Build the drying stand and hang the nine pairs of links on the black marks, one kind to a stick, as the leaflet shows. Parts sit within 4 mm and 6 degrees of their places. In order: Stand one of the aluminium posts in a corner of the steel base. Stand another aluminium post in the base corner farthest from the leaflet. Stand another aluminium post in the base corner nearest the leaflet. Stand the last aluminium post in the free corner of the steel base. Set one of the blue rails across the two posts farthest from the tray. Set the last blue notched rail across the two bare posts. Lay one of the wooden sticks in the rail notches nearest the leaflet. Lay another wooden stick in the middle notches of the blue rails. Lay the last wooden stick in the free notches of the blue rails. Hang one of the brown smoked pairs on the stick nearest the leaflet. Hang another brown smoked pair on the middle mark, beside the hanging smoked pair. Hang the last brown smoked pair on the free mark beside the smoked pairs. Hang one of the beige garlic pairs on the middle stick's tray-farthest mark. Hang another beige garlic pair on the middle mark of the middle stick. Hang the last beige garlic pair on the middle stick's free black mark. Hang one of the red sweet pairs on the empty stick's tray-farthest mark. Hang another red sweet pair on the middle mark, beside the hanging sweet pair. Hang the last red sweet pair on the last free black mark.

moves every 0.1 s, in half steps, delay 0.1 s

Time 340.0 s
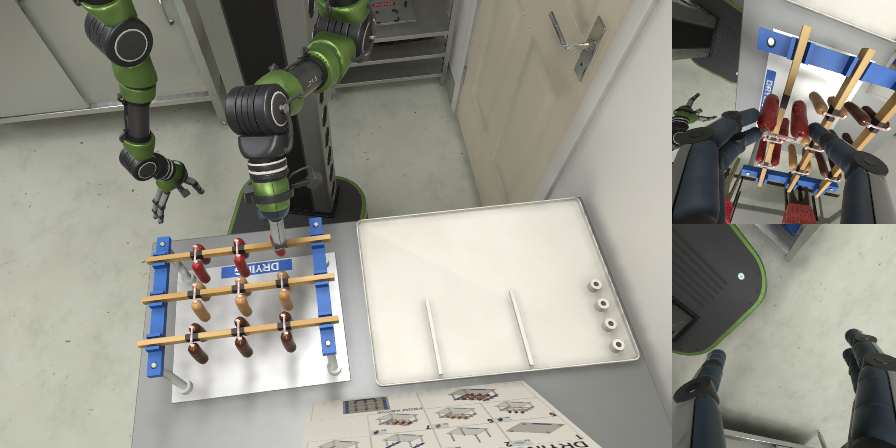C560 R366808451488599488431483430126t500425646i512574647m488574647e380668464 L459696363485599498527503404051t500535646i512465647m488468647e494668456

L502568502
L500554502
L500542502
L500530502
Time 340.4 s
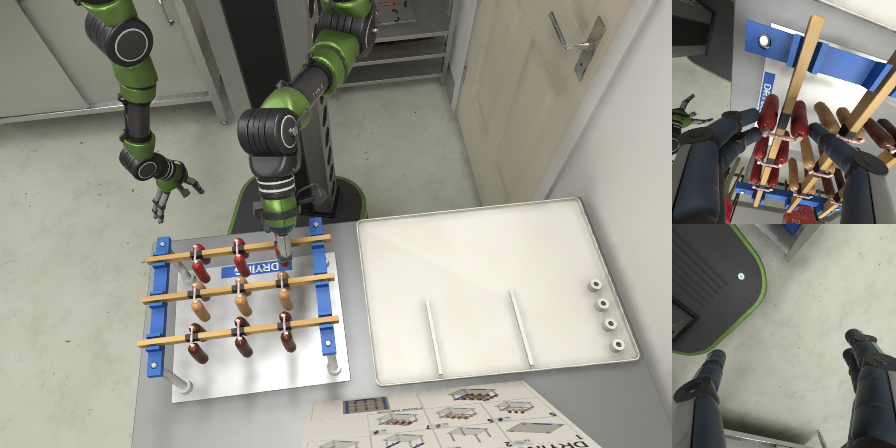C560 R366808451488599488431483430126t500425646i512574647m488574647e380668464 L459707363483599499527503404051t500535646i512465647m488468647e495667459

L500520502
L502510502
hold
hold
